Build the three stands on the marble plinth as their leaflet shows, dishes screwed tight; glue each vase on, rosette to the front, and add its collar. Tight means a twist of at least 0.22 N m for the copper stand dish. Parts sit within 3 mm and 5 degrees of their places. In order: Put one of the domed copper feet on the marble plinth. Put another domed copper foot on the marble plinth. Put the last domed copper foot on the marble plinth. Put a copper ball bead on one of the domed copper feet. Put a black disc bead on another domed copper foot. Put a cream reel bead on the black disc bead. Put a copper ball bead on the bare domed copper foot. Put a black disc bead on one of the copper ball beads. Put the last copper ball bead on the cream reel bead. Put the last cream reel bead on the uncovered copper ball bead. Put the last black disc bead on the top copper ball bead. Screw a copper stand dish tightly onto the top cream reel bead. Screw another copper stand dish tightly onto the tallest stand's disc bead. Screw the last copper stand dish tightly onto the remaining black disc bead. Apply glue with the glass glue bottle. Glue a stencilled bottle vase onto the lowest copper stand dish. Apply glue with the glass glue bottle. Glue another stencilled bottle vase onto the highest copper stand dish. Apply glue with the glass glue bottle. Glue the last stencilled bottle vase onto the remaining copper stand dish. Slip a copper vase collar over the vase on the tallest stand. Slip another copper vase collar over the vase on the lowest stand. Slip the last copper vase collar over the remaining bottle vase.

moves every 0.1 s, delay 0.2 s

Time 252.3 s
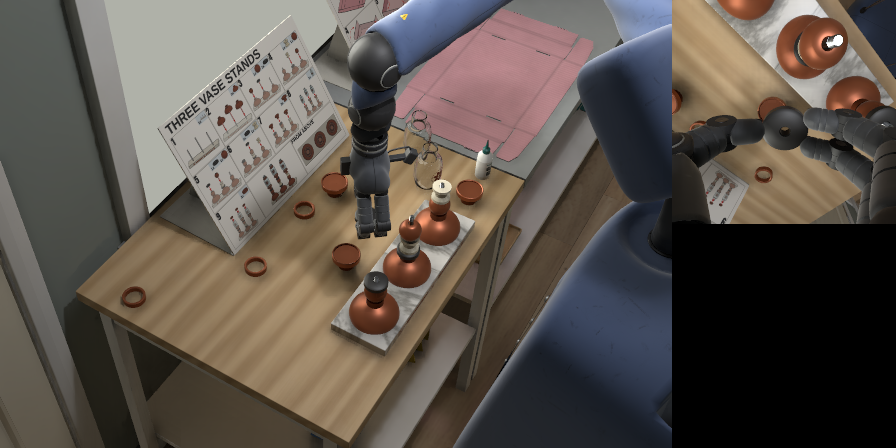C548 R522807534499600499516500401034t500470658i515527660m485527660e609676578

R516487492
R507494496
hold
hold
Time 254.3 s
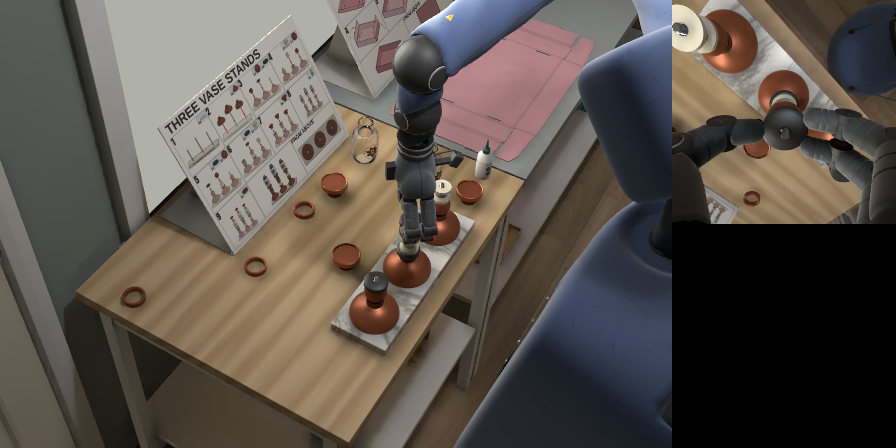C548 R537810531502600499516499401034t500470658i515527660m485527660e620678580

hold
Rt500504499i500497499m500497499
R500498499t500499500i500499500m500499500
Rt500498500i500501500m500501500
R500496498t500498500i500503500m500503500
R500490498t500497500i500504500m500504500
R499483498t500494502i500509503m500508503
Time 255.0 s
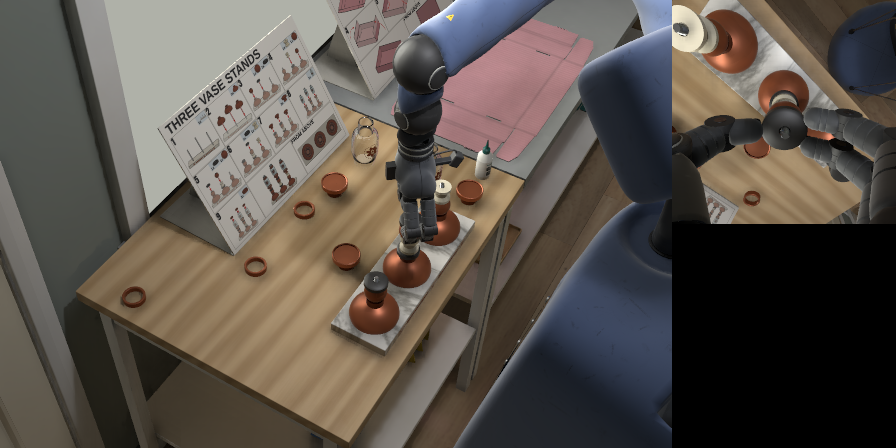C548 R537809531502600499516499401037t500468659i515528660m485528660e620678580

R499477498t500494504i500508504m500508504
R500476499t500496504m500506504e509485497
R501484499
R500493499
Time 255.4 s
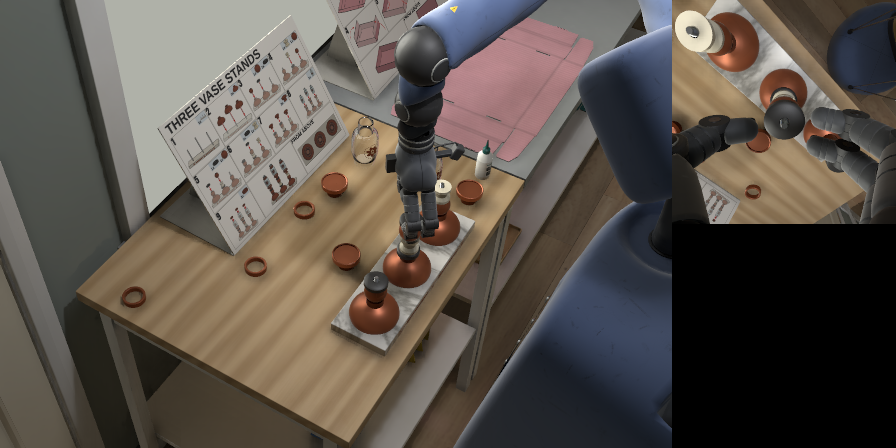C548 R537802531501600499516499401051t500462661i515537664m485536663e623673578

hold
hold
Rt500499500
Rt500493506i500507506m500507506
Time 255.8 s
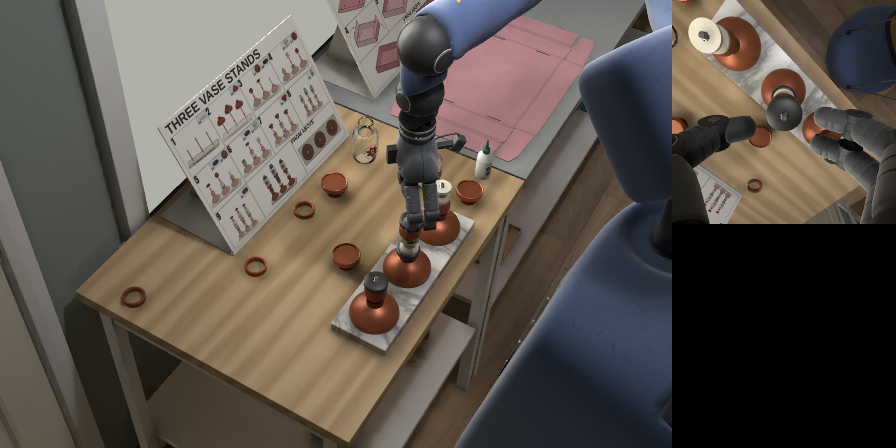C548 R537800531502600499516499401053t500462663i515537664m485538665e623672578

Rt500477513i500523513m500523513
Rt500459514i500537514m500537514
Rt500459507i500541507m500541507
Rt500473500i500525501m500525501
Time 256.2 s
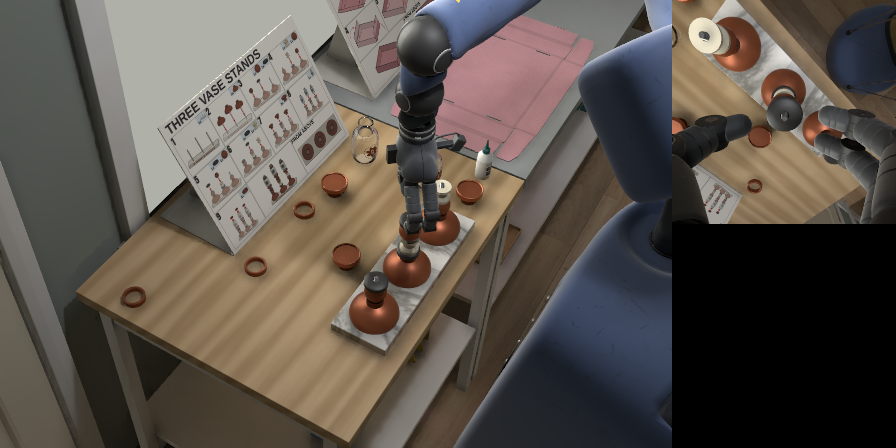C548 R537800531502600499516499401087t500445674i515554675m485554675e623672578

Ri500512499m500513498
Rt500495499i500506499m500505499
hold
R500497499t500504500i500496500m500496500
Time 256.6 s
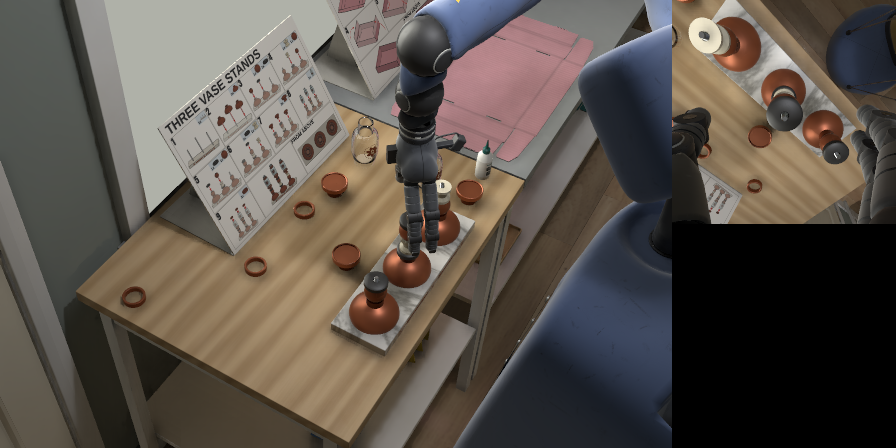C548 R537800531502600499516499401152t500410677i515587679m485587679e623672578

R502487501500498500500t500512500i500488500m500488500
R505479506500494500500i500488500m500489500
R513486517500482500500t500509499i500490499m500490499
R520501528500470500500t500507499i500489499m500490499e535504501
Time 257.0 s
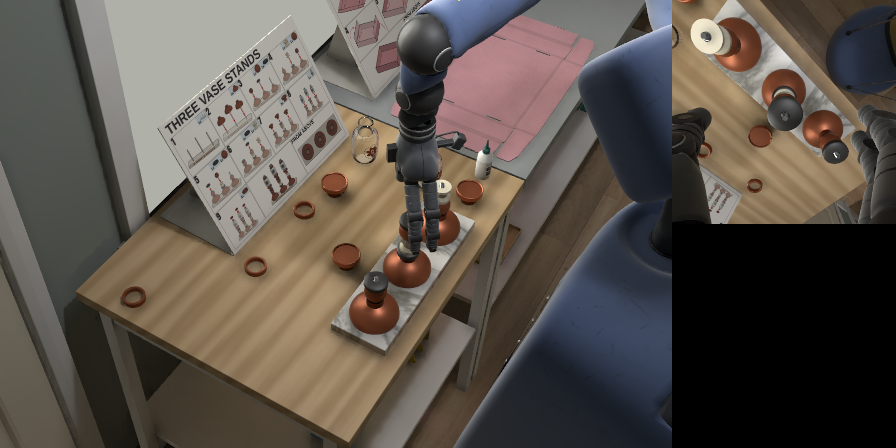C548 R538797532502600499518499402141t500417677i515581679m485581679e626669577

R524510535499465500500t500506500i500489500m500489500e539509501
R524512537500464500500t500506500i500488500m500488500e539511501
R524514536500463501500t500507500i500487500m500488500e538513500
R524514535500463501500t500508500i500488500m500488500e536512499
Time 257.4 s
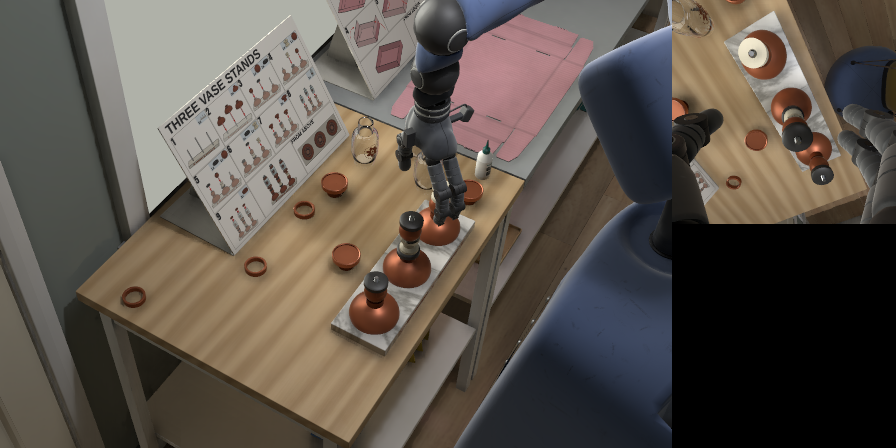C548 R546797545502600499556498417119t500426677i515568678m485568678e641672578

R525513535500464500500t500508500i500488500m500488500e534511498
R525513535501464500500t500509500i500488500m500488500e531511497
R524515536501463501500t500509500i500488500m500488500e532513497
R523516535500462501500t500510500i500495500m500490500e528512497
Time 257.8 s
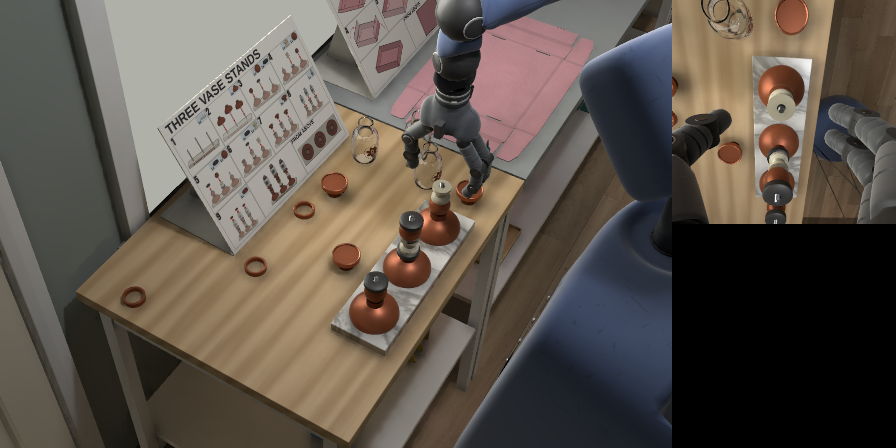C548 R557804560501600499591499458094t500436677i515552678m485553678e655676577

R522519532500461501500t500510500i500495500m500495500e523512497
R519522528501460501500t500509500i500496500m500497500e517512498
R517530524501470500500t500511500
R514540520501485500500t500502500m500496500
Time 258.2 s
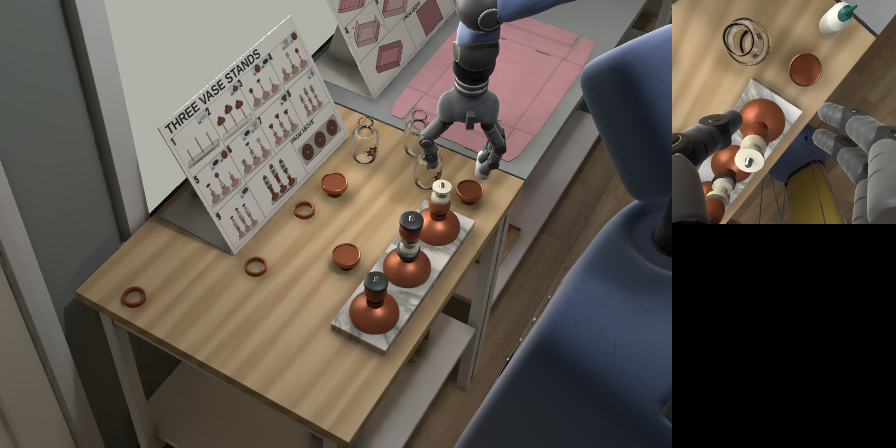C548 R566812575500600499599500512073t500448677i515544678m485543678e665680576

R510541514t500505499i500494499m500494499
R505533506t500502500i500499500m500499500e502530504
R501519500t500507499i500497500m500498500e505523502
Rt500502500i500503500m500503500e503514501
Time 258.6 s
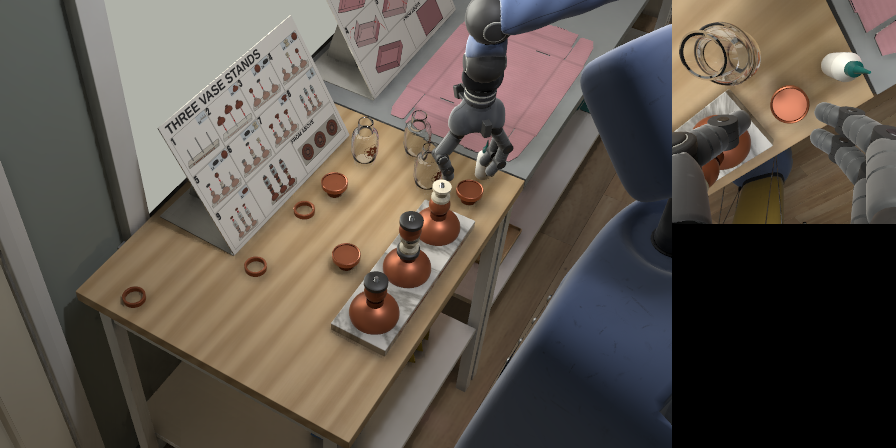C548 R572826583501600499595500532063t500454677i515540678m485539678e665687577

R500499498i500502500
hold
R500500498
hold
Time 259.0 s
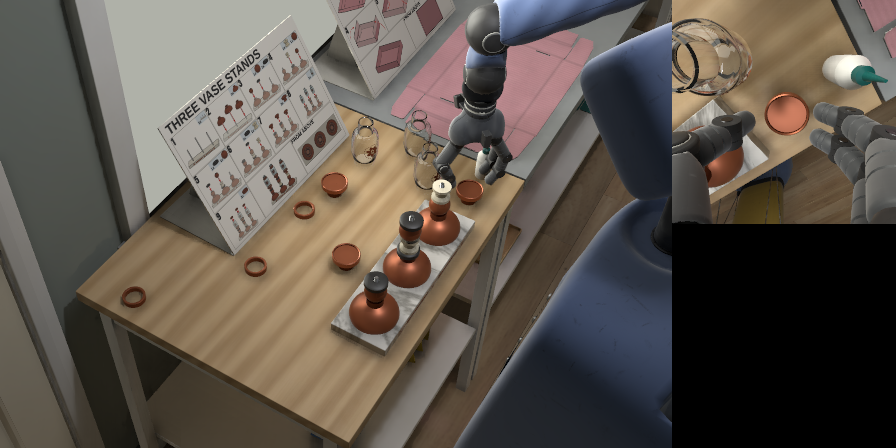C548 R572831583500600500595500532059t500458676i515540678m485540678e666692577

R500501498
R501509497e502514501
R503517497e505523501
R503518497e506525500
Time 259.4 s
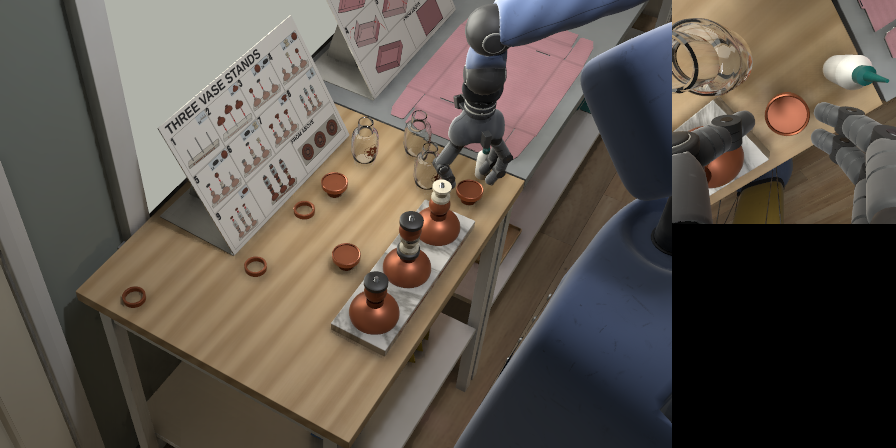C548 R572832583500600500595500532060t500458676i515540678m485541678e666694578

R501513498e505519500
R499505499e503511500
Re502503500
R500499498
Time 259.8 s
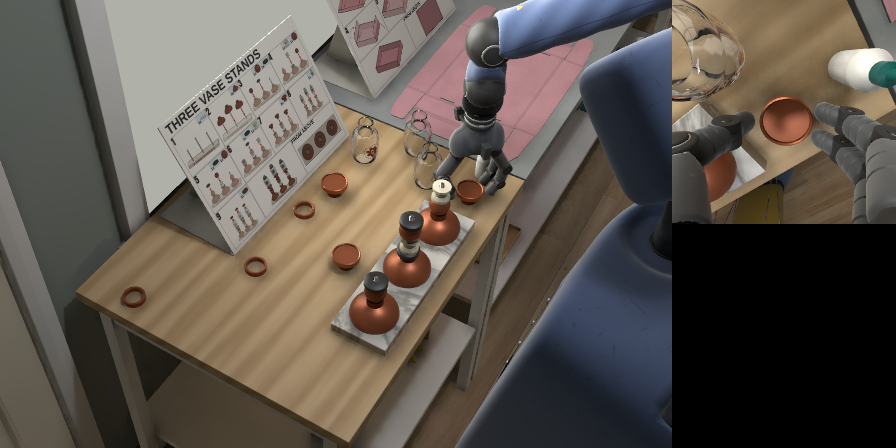C548 R573839582500600500595500532060t500458676i515540678m485541678e667701578

hold
hold
Rt500501500
Rt500505500i500495500m500495500
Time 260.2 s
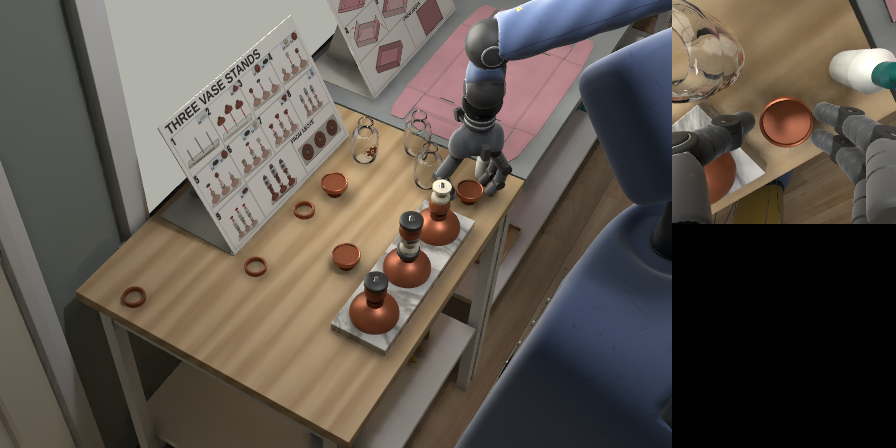C548 R573839583500600500595500532060t500458676i515540678m485541678e667702578

hold
Rt500505500
Rt500505500i500496500m500495500
Rt500500501i500501500
Rt500499500m500500501
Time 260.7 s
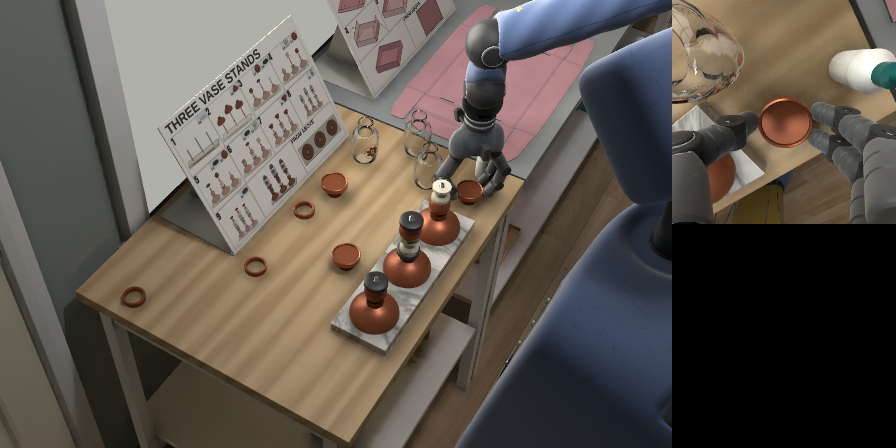C548 R573839583500600500595500532051t500463677i515536678m485537678e667702578

Rt500504499i500498500m500499500
Rt500508498i500494499m500496499
Rt500510498i500492499m500493498
hold
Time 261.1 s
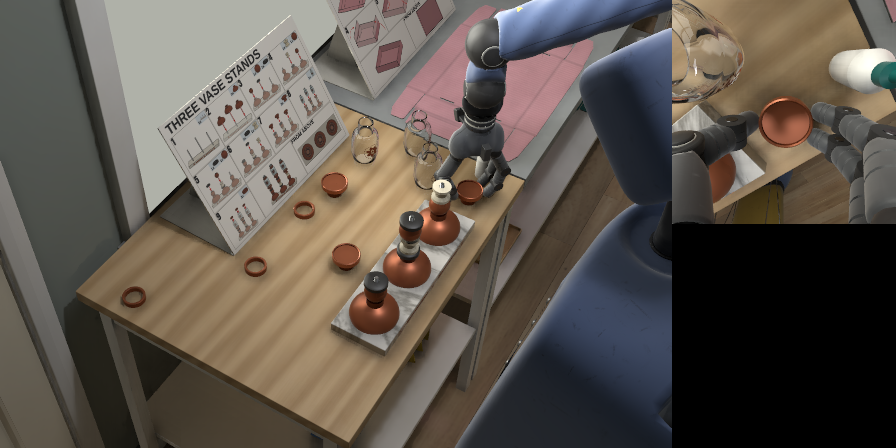C548 R573839583500600500595500532049t500464677i515536678m485536678e667702578

R500492499t500509498i500492499m500493499
R500482499
R499469497
R498457495
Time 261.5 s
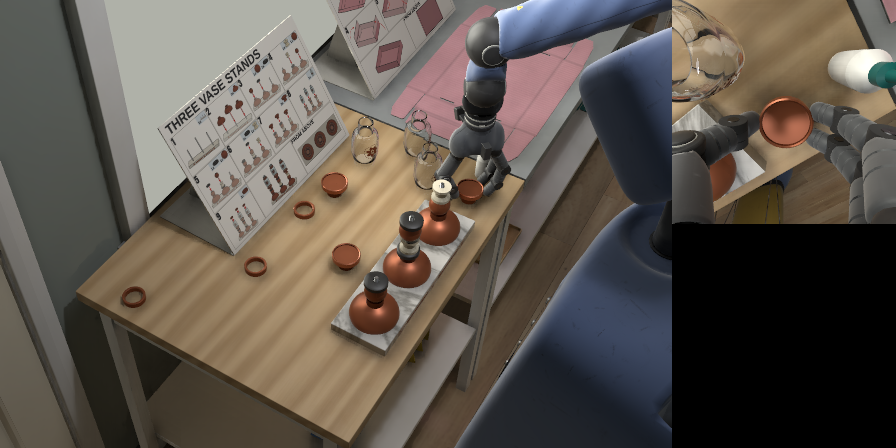C548 R573838583500600500595500532048t500465677i515535678m485535678e668702578

R495450489499497500500e506481496
R492448483499492500500e503477496
R491454477500481499500
R490464475500468499500
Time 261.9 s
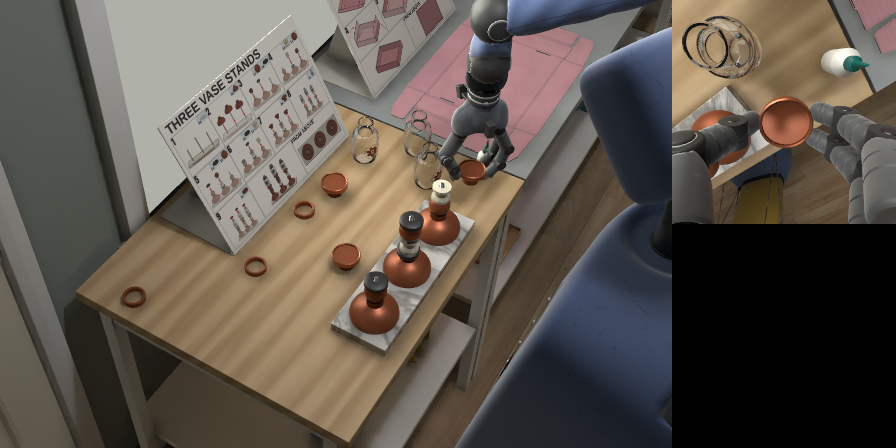C548 R571818579499600500593501537048t500465677i515535678m485535678e672693575

R488471472499459499500
R487475469499456499500e488485502
R487478468500458500500e487484501
R487481468500462500500e485485501
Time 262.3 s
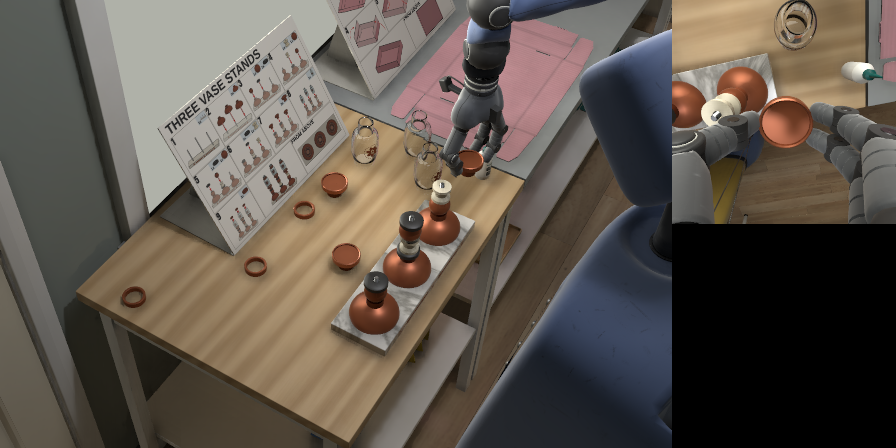C548 R566805568500600500562500579048t500465677i515535678m485535678e668686575

R489486472499470500500
R492489479499478500500
R496493488499487500500
R499496495499494500500
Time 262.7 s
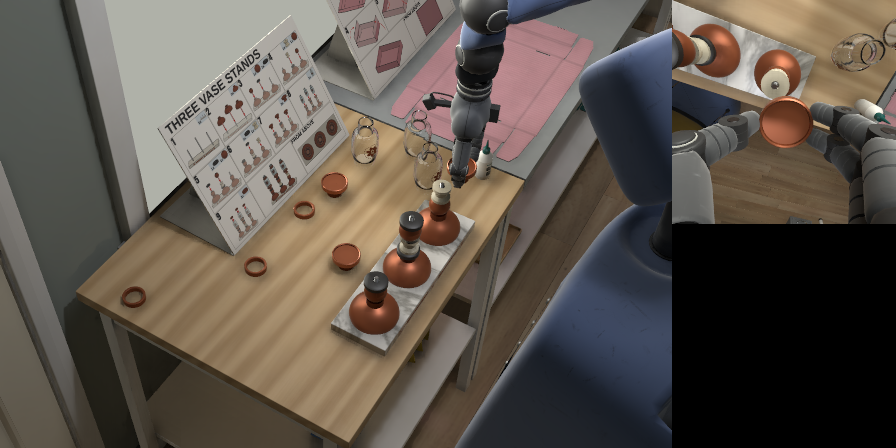C548 R562799557499600500520500598048t500465677i515535678m485535678e663681576

R500498498
hold
R499499498
R493500499501495500500
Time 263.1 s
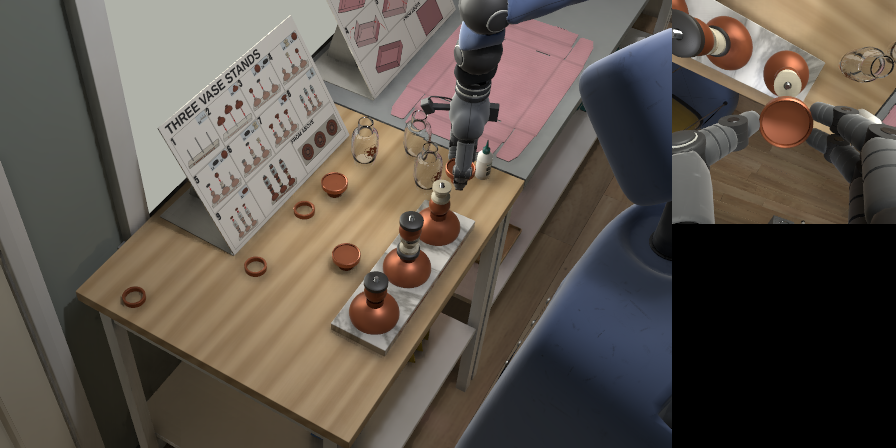C548 R561798556499600500515501599048t500465677i515535678m485535678e662680576

R484501501501485500500
R480502502501482500500
R484503501501485500500e486499503
R491504500501491501500e494500501
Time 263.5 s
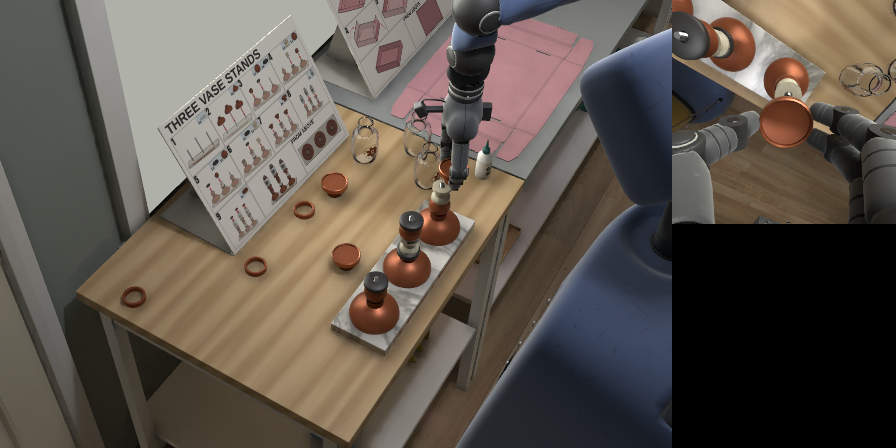C548 R556799557500600500499500600048t500465677i515535678m485535678e656680577

R497505498
R501505498
R501504498
R500503499
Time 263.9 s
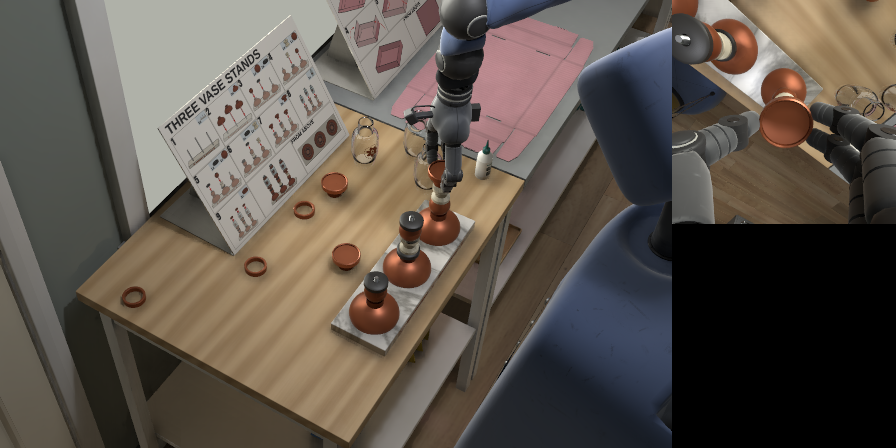C548 R554802557499600501491499600048t500465677i515535678m485535678e654680578

hold
R499499498
hold
hold
R499499498500512500500
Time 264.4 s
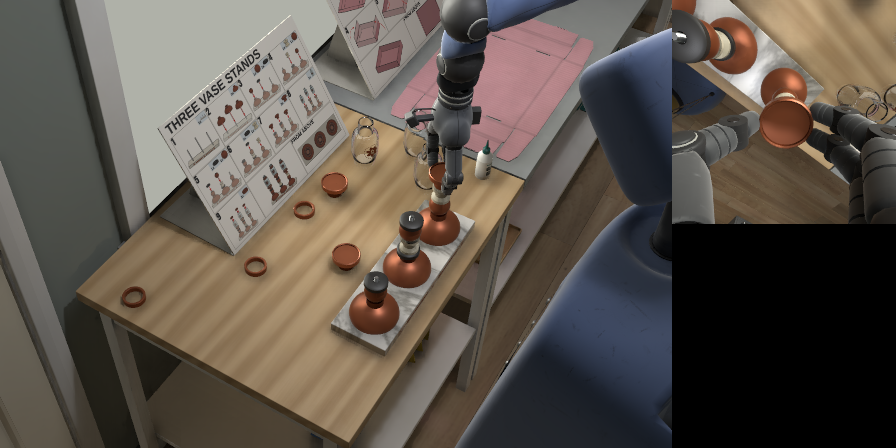C548 R554803557499600501491499600048t500465676i515535678m485535678e654680578

R498499499501532500500t500510498i500492498m500493498
R498500499501545500500e497503501
R498499499500550500500
R498499499500551500500
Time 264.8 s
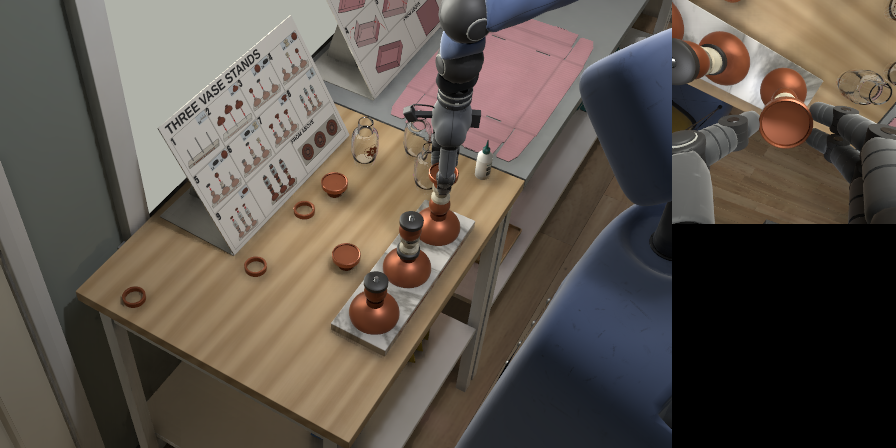C548 R554803557499600502520498598047t500465677i515535678m485534678e653681578

R499499500501551500500e499506501
R499499500501550500500
R499499500501550500500
R499499500500550500500e501506501
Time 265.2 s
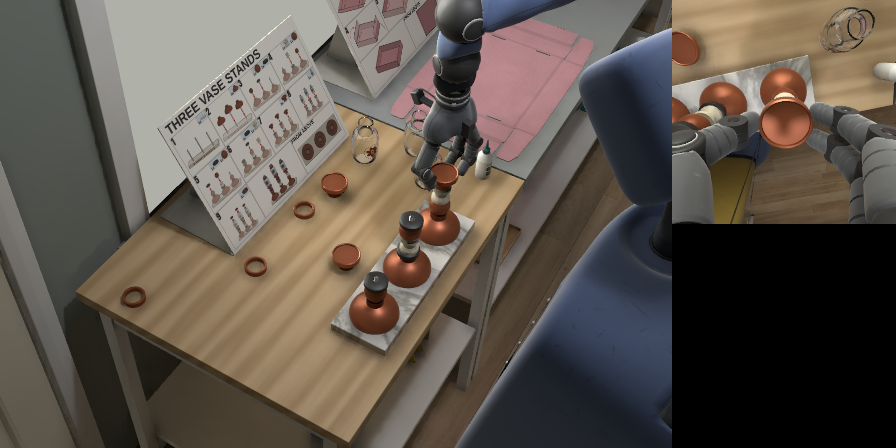C548 R554803557501600502585499553047t500465677i515535678m485535678e652683579

R500499500500551500500
R500499500500550499500e502505501
R500499500501550499500
R500499500501549499500e503504501
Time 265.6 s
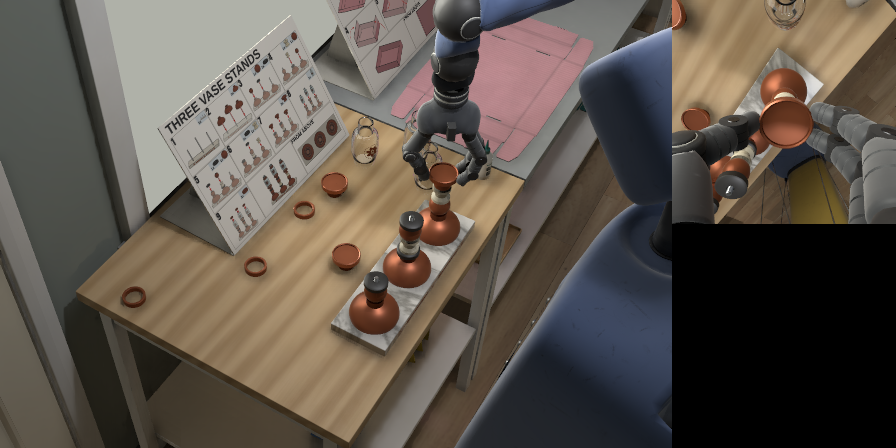C548 R553803558501600500599499484047t500465677i515535678m485535678e652685579

R501499500501550500500
R501499500500550500500e506506500
R501499499500550499500
R502499499500550499500e505506500
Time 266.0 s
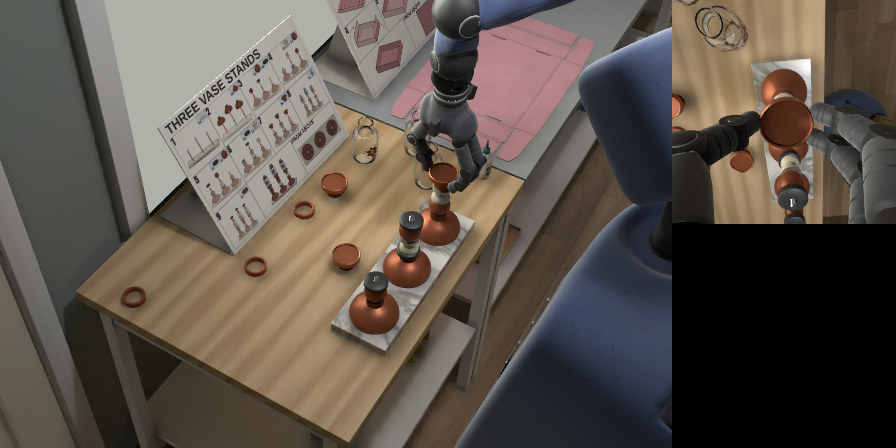C548 R554803558501600499563499423047t500465677i515535678m485535678e653686579

R502499499500550499500
R502499498500549500500e507506499
R501499498501549500500
R501499498501549500500
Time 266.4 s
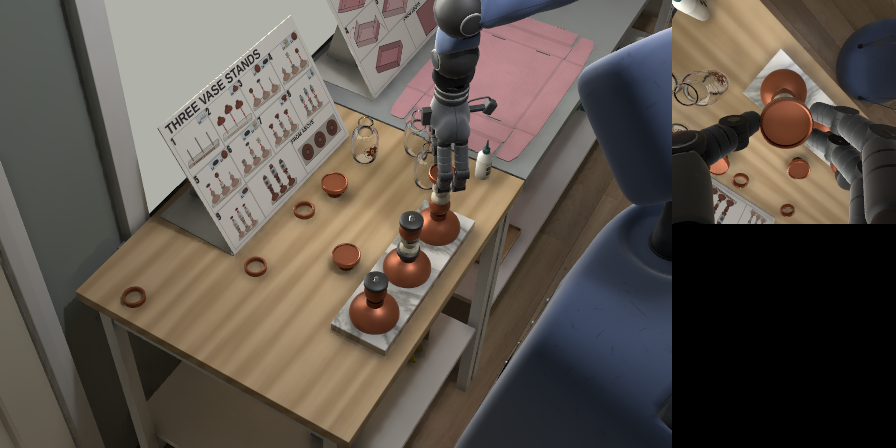C548 R554803558501600498496498400047t500465677i515535678m485535678e655688579

R501499498500549500500e505506499
R501499497500550500500
R501499497500550500500
R501499497500550500500e506507500
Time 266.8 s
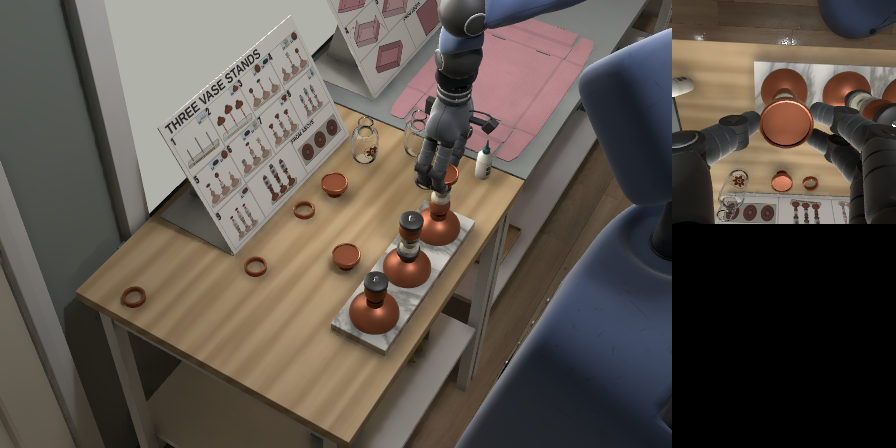C548 R554803558499600498438498421047t500465677i515535678m485535678e656690579

R500499497500549500500
R500499497500548500500e502499499
R500499497500547500500e501490498
R499499497500547500500e499490498
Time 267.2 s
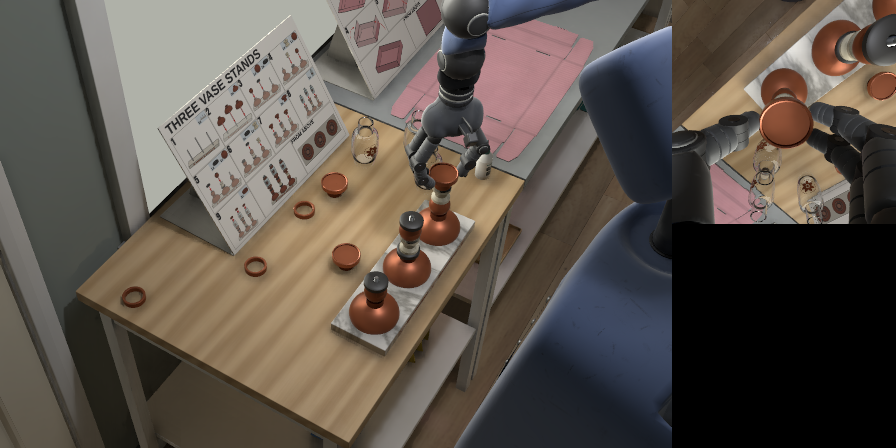C548 R555803558498600499400498490047t500465677i515535678m485535678e658691579

R499499497500548500500
R499499497500548500500
R499499497500548500500e499504500
R499499497500543500500
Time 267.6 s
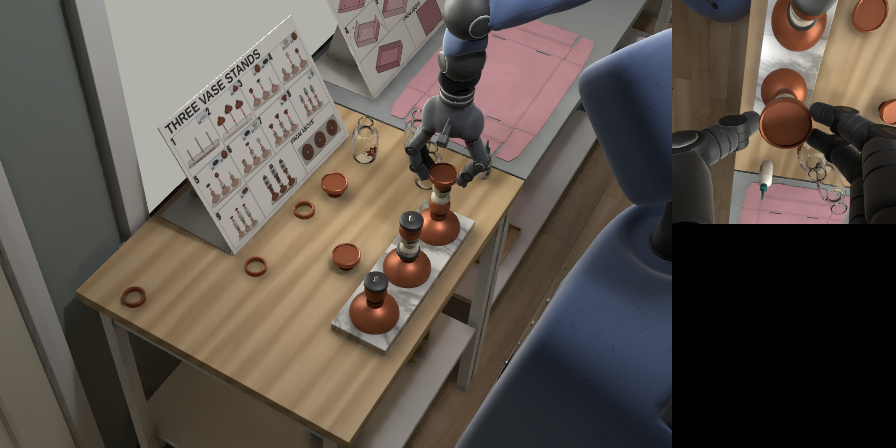C548 R555803557498600500417498556047t500465677i515535678m485535678e657689579

R499499498501526500500
hold
R499499498500501500500
hold
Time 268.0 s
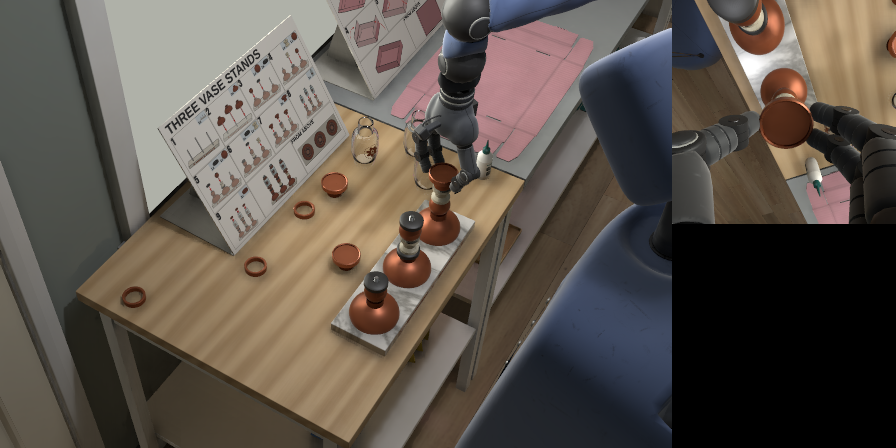C548 R554803557498600501446498584047t500465677i515535678m485535678e657690579

Rt500507499i500494499m500495500
R499499498500501500500t500502500i500498500m500499500e500495499
R499499498500502500500t500499500i500501500m500501500e501493499
R500499498500500500500t500498500i500502500m500502500e499492498
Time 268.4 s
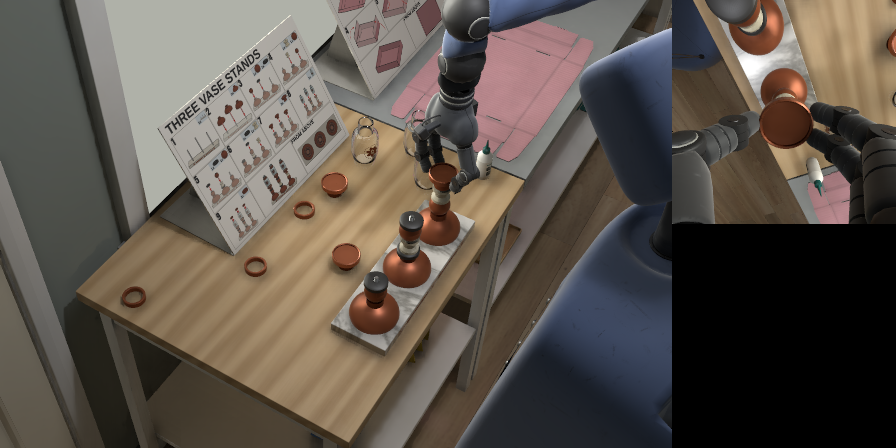C548 R554803557498600501447498585048t500464677i515535678m485535678e656689579

R500499498500494500500t500497500i500504500m500503500e502494499
R501499499500477500500t500497500m500503500
R501498499500461500500i500502500e504497499
R501499499500454500500t500498500m500501500
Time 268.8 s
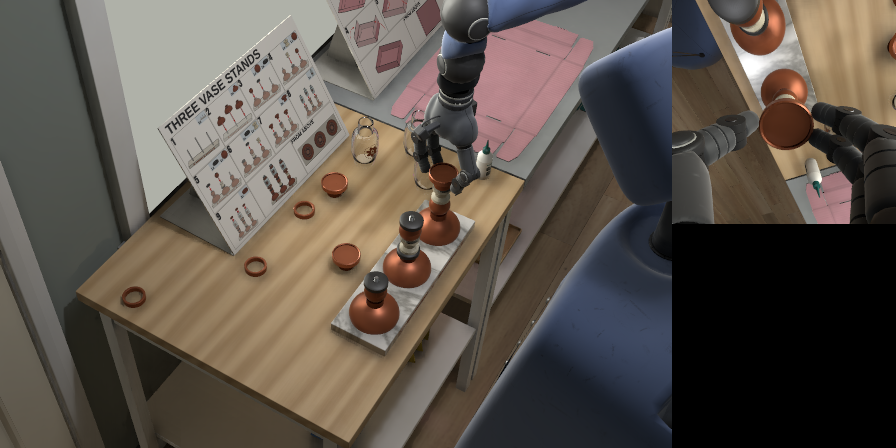C548 R554803557498600500442499581053t500462677i515538678m485538678e656686579

R500498499500452500500e503497499
R500499500500452500500
R500498500500452500500e502497499
R500498500499453500500
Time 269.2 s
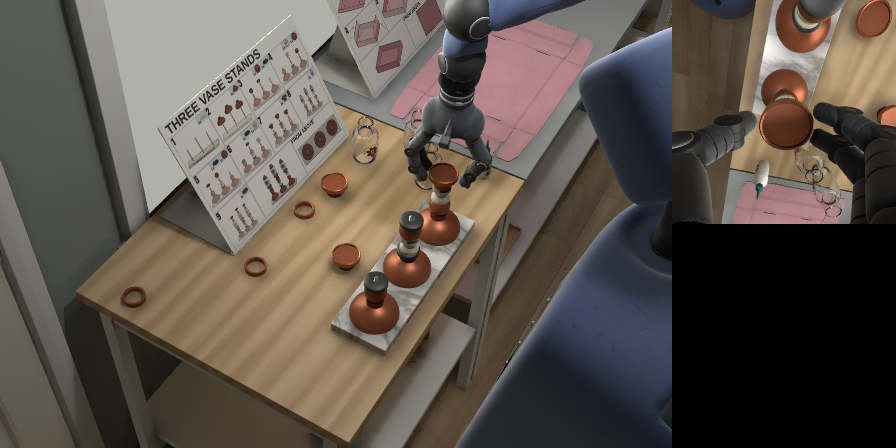C548 R555803557498600499402498519057t500460677i515539678m485539678e656684578

R500498499499452500500e499496499
R500499499500451500500
R499499499500450500500e497495500
R499499499500450500500
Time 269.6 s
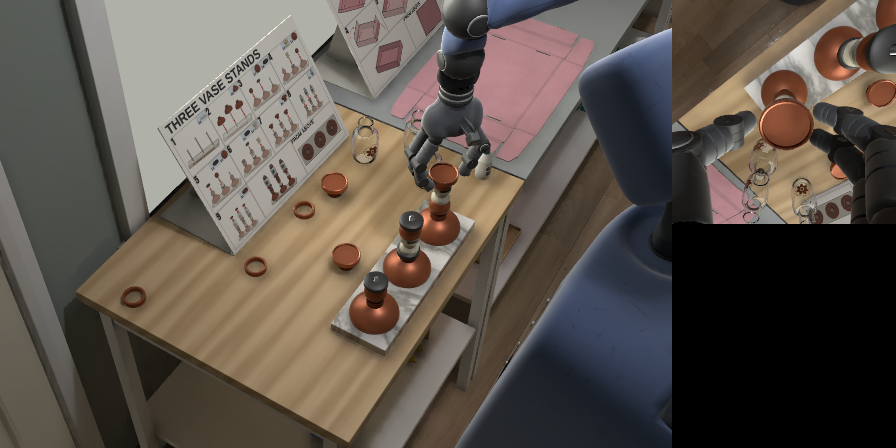C548 R555803558499600498413498451057t500460677i515539678m485539678e655682578

R499498500500450500500
R499498499500450500500e498496500
R499498499500450500500
R499498499500450500500e498494500
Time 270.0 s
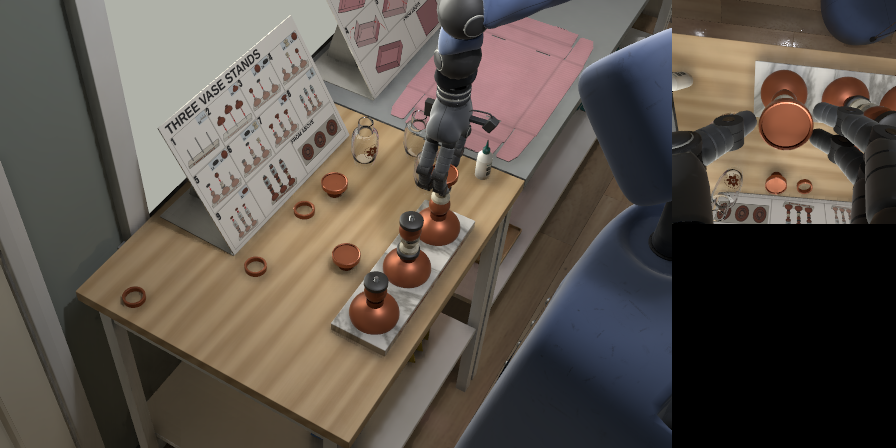C548 R554803558501600498459498409057t500460677i515539678m485539678e654681578

R499499498500450500500
R499499498500451500500e498495500
R499499498500452500500
R499498498499452500500
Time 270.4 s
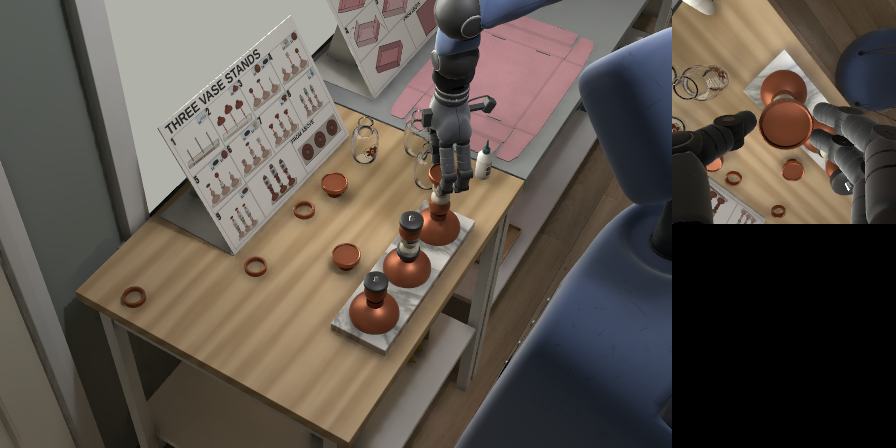C548 R554803558502600499538498408057t500460677i515539678m485539678e651677578

R499499498499451500500
R499499498500451500500
R500499498500450500500
R500498498500450501500e503499499
